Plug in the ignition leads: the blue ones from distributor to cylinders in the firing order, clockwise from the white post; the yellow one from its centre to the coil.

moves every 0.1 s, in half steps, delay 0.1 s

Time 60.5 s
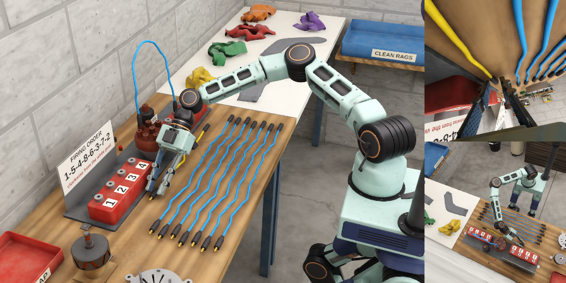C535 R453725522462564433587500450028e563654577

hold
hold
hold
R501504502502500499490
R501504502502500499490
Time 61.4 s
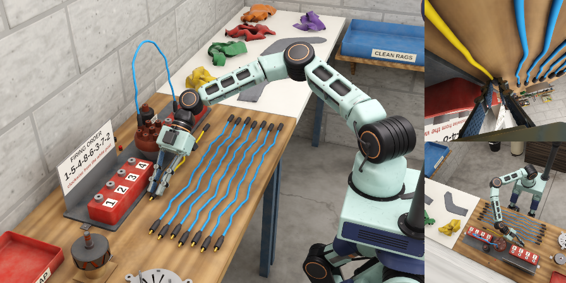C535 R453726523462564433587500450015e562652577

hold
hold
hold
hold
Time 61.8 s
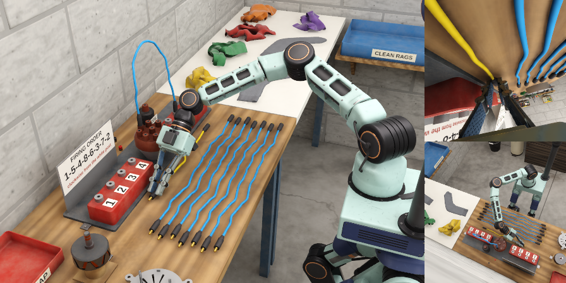C535 R453726523462564434587500450013e562652576

R500494500504496500500
R500482500510492502500
R500464500516488506500
R503452501522482509500
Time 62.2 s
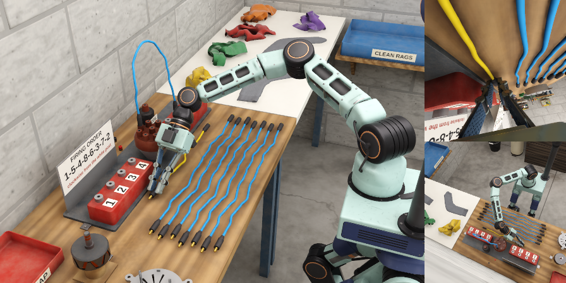C535 R453722523464568436589505455013e561648575

R503450505527478510500
R503454512528478509500
R505462520528478509500
R507472525527478510500
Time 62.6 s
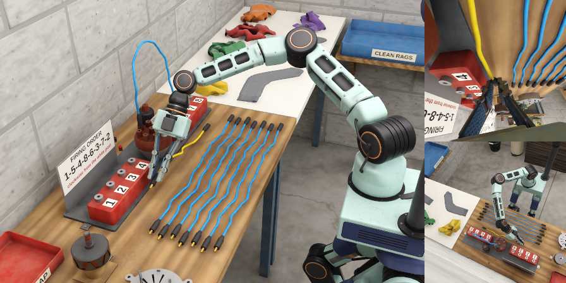C535 R454713524468577445594518470013e561639571

R507478528529476511500
R507480530529476511500
R507480530529478511500
R507480530528478509500
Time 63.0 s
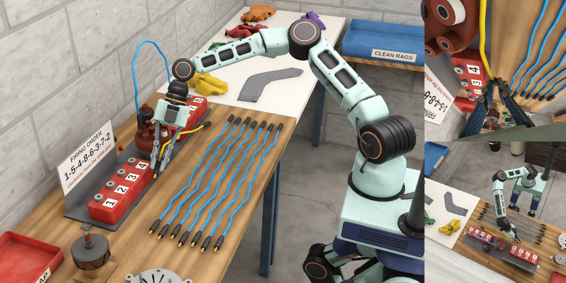C535 R456707531470586459595530495013e562630566

R507480530528478509500
R507480530529478511500
R507480530529476511500
R507478530529476511500
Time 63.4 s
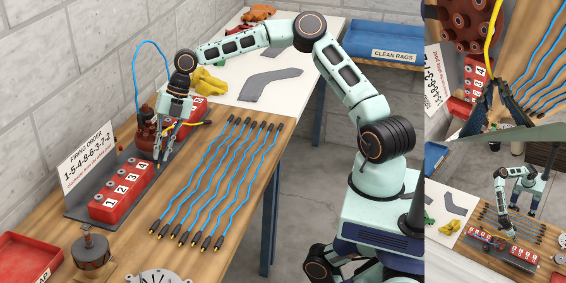C535 R457703538470591473591536519013e564623563

R507480530528478509500
R507480530528478509500
R507480530529478511500
R507478530529478511500
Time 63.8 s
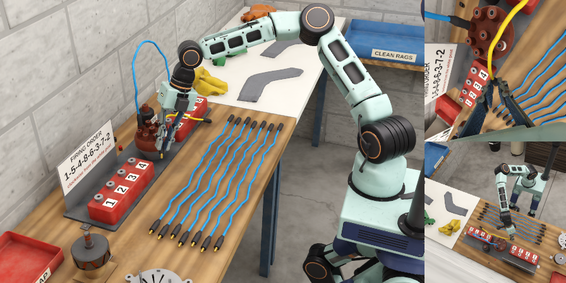C535 R459698545466593488583536542013e568617561

R507478530529478511500
R507478528529478511500
R507478530529476511500
R507478530528478509500
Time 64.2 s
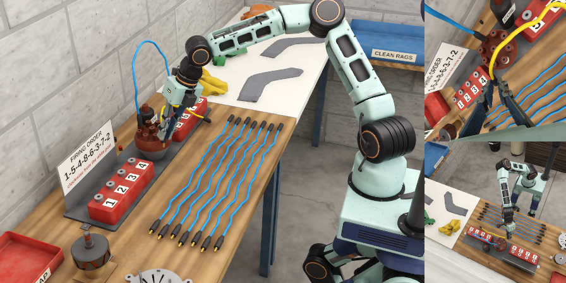C535 R460694550460592501573531561013e572612558

R507480530528478509500
R507478530531478510500
R507478530529478511500
R505480529528478509500
